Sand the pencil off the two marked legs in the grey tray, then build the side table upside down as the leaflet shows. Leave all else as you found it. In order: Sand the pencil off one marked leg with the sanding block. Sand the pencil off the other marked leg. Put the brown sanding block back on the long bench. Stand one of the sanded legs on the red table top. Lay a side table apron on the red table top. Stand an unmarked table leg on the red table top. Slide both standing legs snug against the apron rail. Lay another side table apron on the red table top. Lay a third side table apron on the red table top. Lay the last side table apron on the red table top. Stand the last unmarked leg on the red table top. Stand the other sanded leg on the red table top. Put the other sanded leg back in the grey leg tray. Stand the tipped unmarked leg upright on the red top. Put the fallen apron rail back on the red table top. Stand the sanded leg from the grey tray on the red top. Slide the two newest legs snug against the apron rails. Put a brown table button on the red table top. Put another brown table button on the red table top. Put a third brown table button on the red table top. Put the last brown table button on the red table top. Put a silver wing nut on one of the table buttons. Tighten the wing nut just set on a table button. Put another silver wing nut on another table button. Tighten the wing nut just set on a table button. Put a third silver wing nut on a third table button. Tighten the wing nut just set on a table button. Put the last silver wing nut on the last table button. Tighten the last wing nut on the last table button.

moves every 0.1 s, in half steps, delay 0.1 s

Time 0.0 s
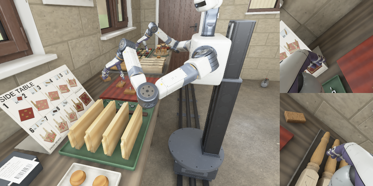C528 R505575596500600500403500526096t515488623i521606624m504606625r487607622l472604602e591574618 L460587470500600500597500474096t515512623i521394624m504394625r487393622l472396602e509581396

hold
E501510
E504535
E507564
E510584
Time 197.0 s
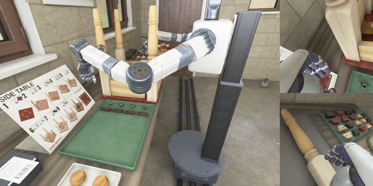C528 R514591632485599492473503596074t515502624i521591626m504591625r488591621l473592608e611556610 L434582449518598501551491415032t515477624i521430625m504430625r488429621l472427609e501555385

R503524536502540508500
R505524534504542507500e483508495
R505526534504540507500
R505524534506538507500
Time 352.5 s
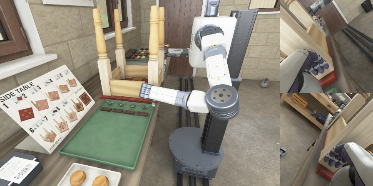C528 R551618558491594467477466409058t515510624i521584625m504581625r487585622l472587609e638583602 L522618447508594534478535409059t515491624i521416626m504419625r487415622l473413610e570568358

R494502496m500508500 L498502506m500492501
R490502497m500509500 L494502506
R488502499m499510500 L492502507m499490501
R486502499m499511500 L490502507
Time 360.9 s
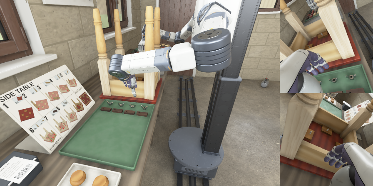C528 R515578578510599490460495408060t515509624i521584625m504585626r487585622l472587609e595553610 L493586422519597514502514401061t515491624i521416626m504415626r487415622l473413610e551523356

hold
hold
hold
B500502498
B500506491
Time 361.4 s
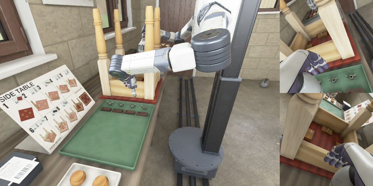C528 R515578578510599490460495408060t515509624i521584625m504585626r487585622l472587609e595553610 L493586422519597514502514401061t515491624i521416626m504415626r487415622l473413610e551523356

B500514479
B500522467
B500530456
B499536447
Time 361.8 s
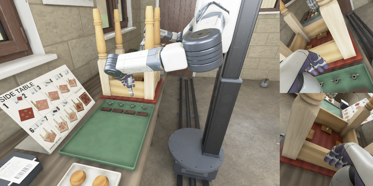C528 R520578579509599489455495411060t515509624i521584625m504585626r487585622l472587609e601553606 L489586424520597513497514401061t515491624i521416626m504415626r487415622l473413610e543523354

B496543438
B494547431
L501498498500500500500 B492552424
B488553422
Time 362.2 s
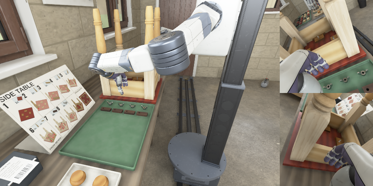C528 R534578577507599488440495420060t515509624i521584625m504585626r487585622l472587609e619553590 L477586430522597509480514403061t515491624i521416626m504415626r487415622l473413610e518523352

B484554419
B481553420
B479550422
B477547425
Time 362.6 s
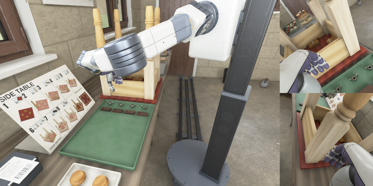C528 R558578568504599487423495436060t515509624i521584625m504585626r487585622l472587609e643553561 L468586438524597504458514411061t515491624i521416626m504415626r487415622l473413610e489523353

B477541431
B477535438
B479529446
B482523456
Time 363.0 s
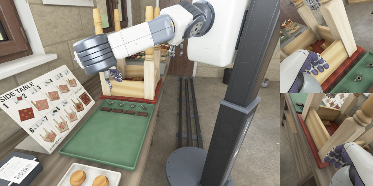C528 R580578554502599486412495454060t515509624i521584625m504585626r487585622l472587609e663553530 L465586446524597499440514421061t515491624i521416626m504415626r487415622l473413610e469523359

B486517467
B490511478
B495505489
hold
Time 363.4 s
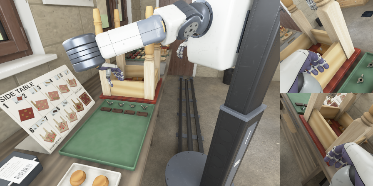C528 R592578546500599486407495463060t515509624i521584625m504585626r487585622l472587609e672553513 L467586450524597497432514428061t515491624i521416626m504415626r487415622l473413610e461523363

hold
hold
hold
hold
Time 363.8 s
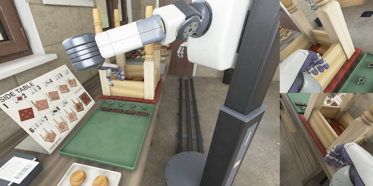C528 R593578546500599486407495464060t515509624i521584625m504585626r487585622l472587609e672553512 L467586451524597496432514428061t515491624i521416626m504415626r487415622l473413610e461523363

hold
Lt500504501i499495501m500510496r500504499l500501500
Lt500511501i497488501m500524485r501523491l501513500
Lt500517500i495482499m501538463r501538473l505537490
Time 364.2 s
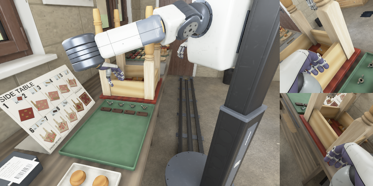C528 R593578545500599486407495464060t515509624i521584625m504585626r487585622l472587609e672553512 L467586451524597496432514428061t515492625i521414626m504417625r487416622l473413610e461523363

Lt500517498i495485497m502530457r502538452l506545468
Lm501516469r499521458l504533453
Lr501507476l501512464
Lm500501494r501501490l500500480
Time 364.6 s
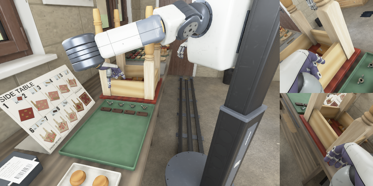C528 R593578545500599486407495464060t515509624i521584625m504585626r487585622l472587609e672553512 L467586451524597496432514428070t515511623i516396624m506456581r488459577l478461580e461523363

Lm500500495r501500495
hold
Ll501500499
L497504500500498500500t501494502i500512502r500500499l501500499
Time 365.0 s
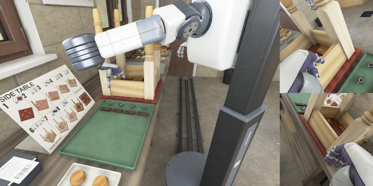C528 R593578545500599486407495464060t515509624i521584625m504585626r487585622l472587609e672553512 L467586451524597496432514428071t515512623i515395624m506456574r490460567l478461560e461523363

L483518501497494503500t501489501i500517501
L467536501495488506500t500489501i500515501
L453558499495480509500t500489500i500511500
L444572497495474514500t500490500i500513500
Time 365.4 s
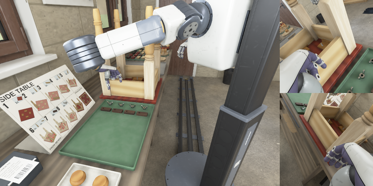C528 R593578545500599486407495464060t515509624i521584625m504585626r487585622l472587609e672553512 L463590451522598496435511425052t515501625i515411625m506456574r490460566l479461560e461524364

L444580491496470517500t500488500i500512500
L449578485497468519500t500489500i500510500
L456572477498468517500t500490500
L460558473501468517500t500490500
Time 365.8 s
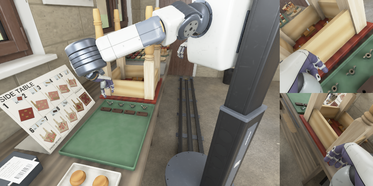C528 R593578546500599486407495464060t515509624i521584625m504585626r487585622l472587609e672553512 L452605449512599496451503413033t515488625i515425625m506457574r490460566l479461560e462527363

L464540468502470515500t500496500i500507499r500500499
L468526464502472515500t501484497i502520495m501500498r500500497l500500498
L477514469502478513500t500496499i500505499m501500500r500500499l500500499
L484506478502484510500t499500500i499494501m500500501r500500501l500500501
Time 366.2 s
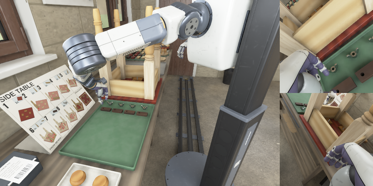C528 R593578545500599486407495464060t515509624i521584625m504585626r487585622l472587609e672553512 L445613443503600499469500405014t516476624i516438623m506457573r490460565l479461559e463524359

L492502491502492504500t499506501
Ll500500501
hold
hold
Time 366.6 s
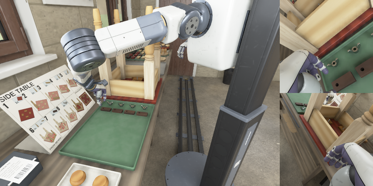C528 R593578546500599486407495464060t515509624i521584625m504585626r487585622l472587609e672553512 L443613441500600500474500403023t515480624i515427625m506457574r490460566l478461560e463521357

L501520498
L501540498
L501552498
L498546499
L500536500
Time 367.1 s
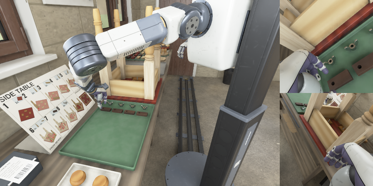C528 R593578545500599486407495464060t515509624i521584625m504585626r487585622l472587609e672553512 L444619441500600500474500404023t515480624i515427625m506457574r490460566l478461560e464525358

L502524501
L500512500
hold
hold
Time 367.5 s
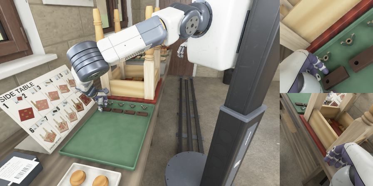C528 R593578545500599486407495464060t515509624i521584625m504585626r487585622l472587609e672553512 L444624441500600500474500404023t515480624i515427625m506457574r490460566l478461560e464529359

Lt500494500i500506500
Lt500498500i500502500
Lt501494499i501506499m500500499r500500499l501500499
Lt501490498i501510498m500500497r500500497l501500497
Lt501489498i501512498
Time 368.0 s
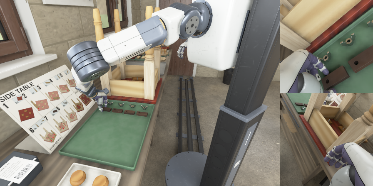C528 R593578546500599486407495464060t515509624i521584625m504585626r487585622l472587609e672553512 L444624441500600500474500404018t515476624i515430625m506457574r490460566l479461560e464529359

Lm500500497r500500497l501500497
L500496500t501492498i501508498m500500497r500500497l501500497
L500478500t500491498i501509498m500500497
L500456500m500500497r500500497l500500498
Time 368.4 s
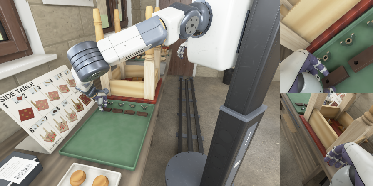C528 R593578545500599486407495464060t515509624i521584625m504585626r487585622l472587609e672553512 L444624441500600500474500404011t515472623i516435625m506457570r490460562l479461556e464529359

L499448502m500500497r500500497l500500498
L500454500t501490498m500500497l500500498
L500472500
Li501510497m500500497r500499498l500499498
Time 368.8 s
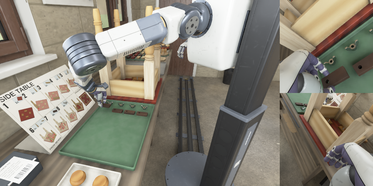C528 R593578545500599486407495464060t515509624i521584625m504585626r487585622l472587609e672553512 L444616441500600500474500404011t515471623i515435625m506457566r490461559l479461553e463523357

hold
hold
L502476501500502497500m500498499r500499499l500499499
L503454505495508493500
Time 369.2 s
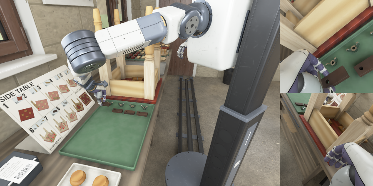C528 R593578545500599486407495464060t515509624i521584625m504585626r487585622l472587609e672553512 L444615441500600500474500404010t515471624i515435625m506457563r490460557l479460551e463522357

L508450521491516486500
L521464537485524481500r499498499l500499500e490536539
L538472557485530481500
L554466569488532487500
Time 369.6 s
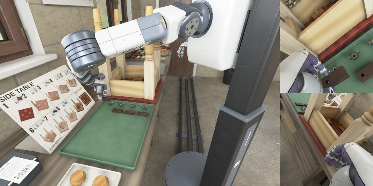C528 R593578545500599486407495464060t515509624i521584625m504585626r487585622l472587609e672553512 L446607444508600494465497406011t515471624i515435625m506455563r490459556l478459551e462523359

L569446563497526500500
L574424549507516514500
L574416552513506522500
L571422562514498520500
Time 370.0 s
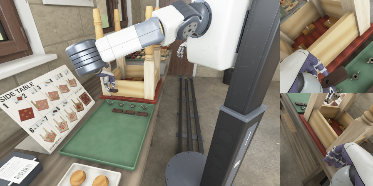C528 R593578546500599486407495464060t515509624i521584625m504585626r487585622l472587609e672553512 L457597455507599489449494414011t515471624i515435625m506455563r490457556l478458551e461527366

L566426568509488502500
L561424567503482481500
L560420563498478469500
L561416558496478465500
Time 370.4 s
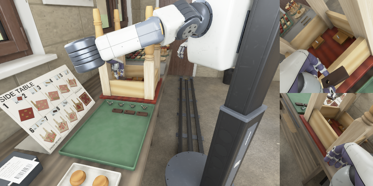C528 R593578546500599486407495464060t515509624i521584625m504585626r487585622l472587609e672553512 L470582468504600495455498411011t515471624i515435625m506455563r490457556l478458551e460526369

L562414554495478464500e490510547
L562414551492478464500
L561416548488478465500
L561416545485480466500
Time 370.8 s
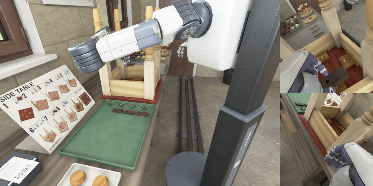C528 R593578545500599486407495464060t515509624i521584625m504585626r487585622l472587609e672553512 L483566478528596494468503405011t515471624i515435625m506455563r490457556l478458551e458529378

L559420541484480467500
L558424537481480467500
L558428534478480470500
L555434535477480472500
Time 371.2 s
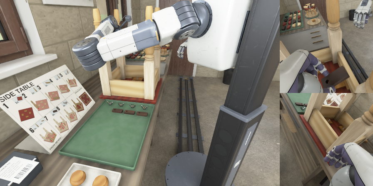C528 R593578546500599486407495464060t515509624i521584625m504585626r487585622l472587609e672553512 L496549486549587490482498402011t515471624i515435625m506455563r490457556l478458551e457530389

L550442533473480474500
L549448532470480477500
L546458532470480479500
L545466531469478484500
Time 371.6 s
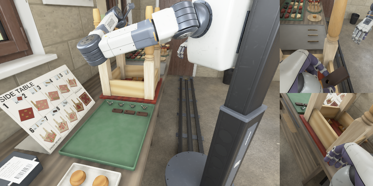C528 R593578546500599486407495464060t515509624i521584625m504585626r487585622l472587609e672553512 L506537492565574483493483402011t515471624i515435625m506455563r490457556l478458551e457529401

L540476533468476485500
L538484533465476488500
L534492535467476489500
L529500533468476494500e509478548
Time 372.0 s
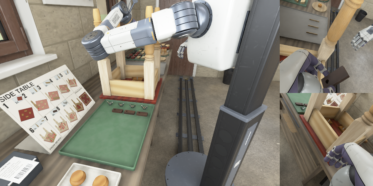C528 R593578545500599486407495464060t515509624i521584625m504585626r487585622l472587609e672553512 L515532498575563479505463407011t515471624i515435625m506455563r490457556l478458551e458526413

L526508534469474496500
L524516534467474501500
L522526533468472504500
L516532533469472505500
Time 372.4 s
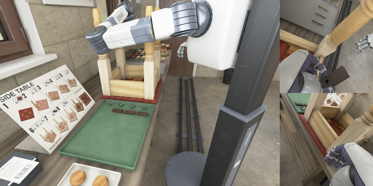C528 R593578545500599486407495464060t515509624i521584625m504585626r487585622l472587609e672553512 L520532505580556479519443420011t515471624i515435625m506455563r490457556l478458551e460523422

L512538532471472506500
L508544533472472508500
L505550531472472510500
L501556530473470513500
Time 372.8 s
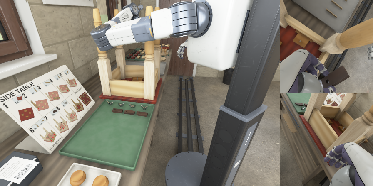C528 R593578546500599486407495464060t515509624i521584625m504585626r487585622l472587609e672553512 L523539511582555483534430438011t515471624i515435625m506455563r490457556l478458551e463522430

L496560529474470517500
L492564525476470519500
L486568522477470520500
L480572520479470521500
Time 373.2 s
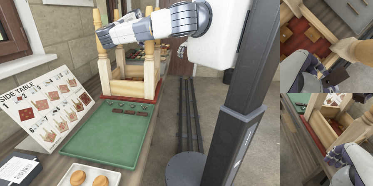C528 R593578546500599486407495464060t515509624i521584625m504585626r487585622l472587609e672553512 L522551517579561489552425459011t515471624i515435625m506455563r490457556l478458551e467521437

L476574519480472523500
L473576516483472525500
L467576511485472527500e514502520
L461576508485472529500
